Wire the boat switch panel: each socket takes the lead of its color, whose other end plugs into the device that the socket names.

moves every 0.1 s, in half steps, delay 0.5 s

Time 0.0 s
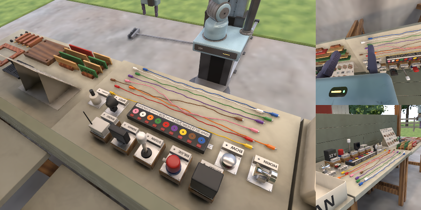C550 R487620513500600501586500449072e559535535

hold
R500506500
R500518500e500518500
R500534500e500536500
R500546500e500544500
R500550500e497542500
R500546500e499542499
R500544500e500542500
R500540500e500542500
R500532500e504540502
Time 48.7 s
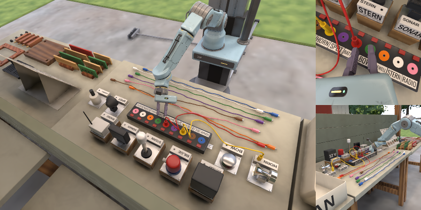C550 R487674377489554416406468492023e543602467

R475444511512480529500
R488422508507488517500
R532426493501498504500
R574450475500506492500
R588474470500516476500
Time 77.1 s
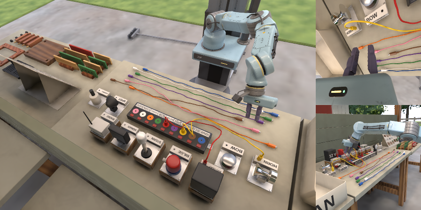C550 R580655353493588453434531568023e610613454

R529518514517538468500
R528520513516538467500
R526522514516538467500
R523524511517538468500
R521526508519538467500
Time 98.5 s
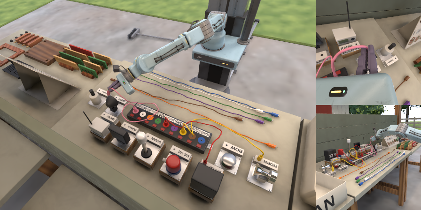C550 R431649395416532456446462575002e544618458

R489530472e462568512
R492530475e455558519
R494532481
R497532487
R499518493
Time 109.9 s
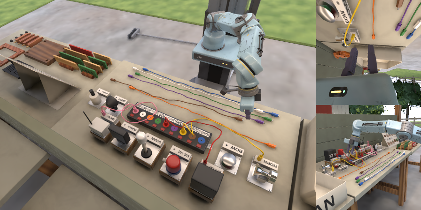C550 R584656358521593470542519589026e593614451

R511582474
R499562484
R498542491
R499522499
hold
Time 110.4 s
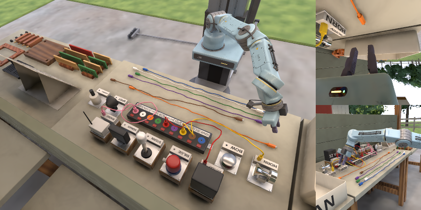C550 R609670347536586463560509580026e599625448

R500500500
hold
R499502499
R499516496499498499500
R499534493499496499500
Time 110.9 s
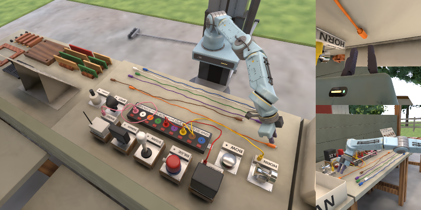C550 R610682345537585462561509579026e597636445

R499544493500494500500
R499540496
R499534499499498501500
R501524499
R501512499
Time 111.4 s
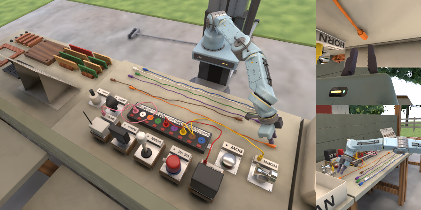C550 R610684344538584462560509579026e596638445

hold
hold
R499506501500500500474
hold
hold
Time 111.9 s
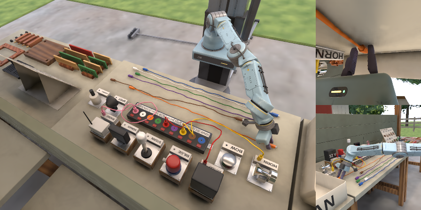C550 R610693343538584463558510581026e592646444

hold
hold
hold
hold
hold
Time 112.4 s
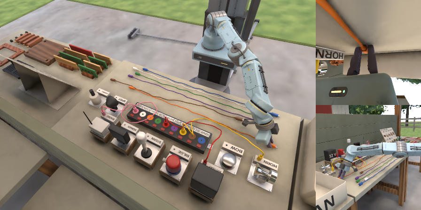C550 R610693343539584462558510581016e593645444

R498482504
R500456508503498503500
R500422518502490514500
R494404529501484526500
R488392540501482531500
R477392547502480536500
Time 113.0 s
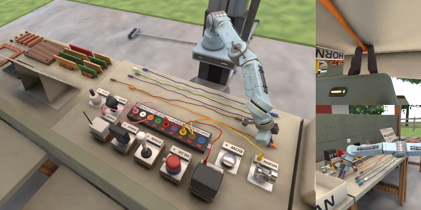C550 R610693343539584462558510581015e593645444

R445412546502478538500
R410440540500478540500
R388468530500478540500
R375484522502478541500
R373492519502478541500
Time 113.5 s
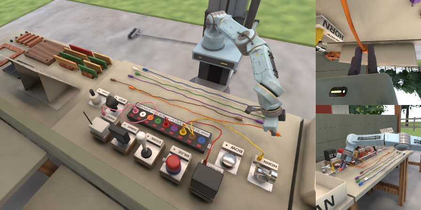C550 R609672349528590466548517586015e600628448

R371494526501478540500e503498500
R377492537501478540500
R381494544502478538500
R381492547501480537500
R381492547501480537500
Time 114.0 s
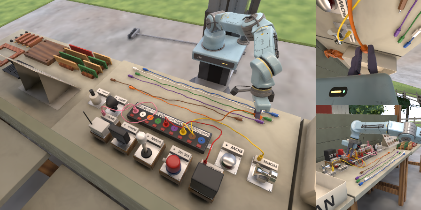C550 R581657359498595470517529594015e603614452

R383494546501480537500
R380494545501478537500
R380494543501478537500
R380492540502480538500e482516489
R378492534502480538500e472520487
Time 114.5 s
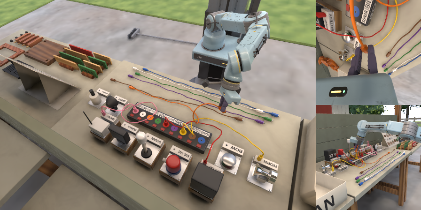C550 R551655368474591468490530595015e606613454

R381494528501478537500e461518486
R375498522501478537500
R383508513501478537500
R409540503501480537500
R439570498501482534500
